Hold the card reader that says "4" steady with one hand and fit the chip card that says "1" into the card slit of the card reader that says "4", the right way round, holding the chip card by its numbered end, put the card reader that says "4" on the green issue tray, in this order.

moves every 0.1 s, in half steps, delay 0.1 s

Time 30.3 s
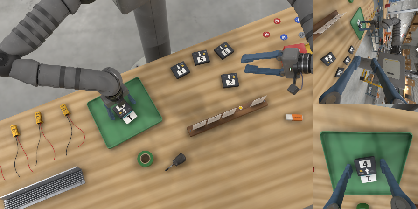C567 R435810373500600500578500562092e356716381 L551748386412540526467409526035e584716449

R500430500
R500416500
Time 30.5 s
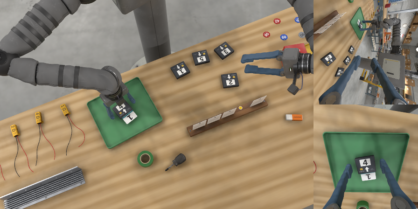C567 R435807373500600500578500562092e356716382 L551748386412540526467409526035e584716449

R500412500
R500420500
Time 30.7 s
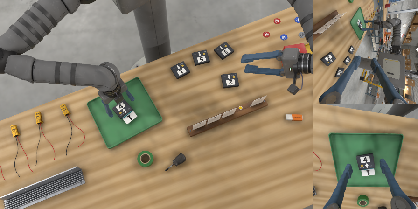C567 R435800373500600499578500562092e354714383 L551748386412540526467409526035e584716449

R500436500
R500454500
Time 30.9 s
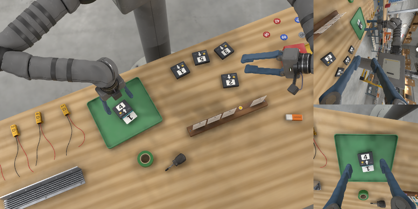C567 R435793373500600499578500562092e353712384 L551748386412540526467409526035e584716449

R500472500
R500486500
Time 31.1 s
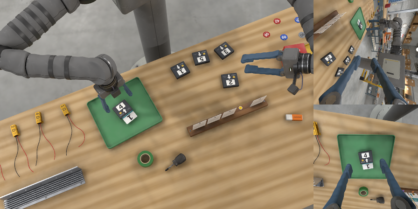C567 R435788373500600499578500562092e353711384 L551748386412540526467409526035e584716449

hold
hold
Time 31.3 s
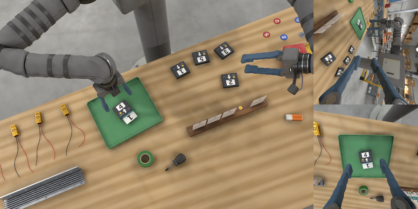C567 R435787373500600500578500562092e352711384 L551748386412540526467409526035e584716449

hold
hold
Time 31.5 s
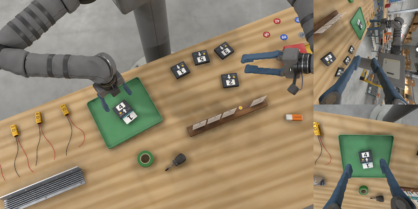C567 R435787373500600500578500562092e353711384 L551748386412540526467409526035e584716449

hold
hold
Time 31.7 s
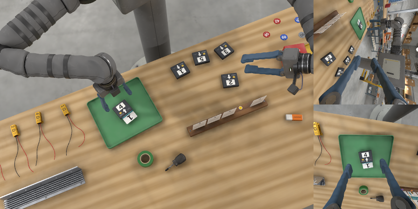C567 R435787373500600500578500562092e353711384 L551748386412540526467409526035e584716449

hold
hold
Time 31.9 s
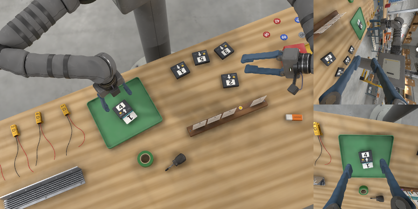C567 R435787373500600500578500562092e353711384 L551748386412540526467409526035e584716449

hold
hold
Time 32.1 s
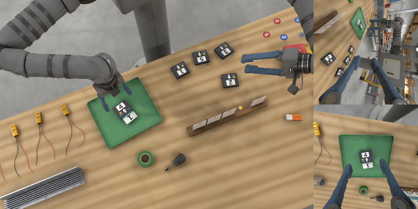C567 R435787373500600500578500562092e353711384 L551748386412540526467409526035e584716449

done
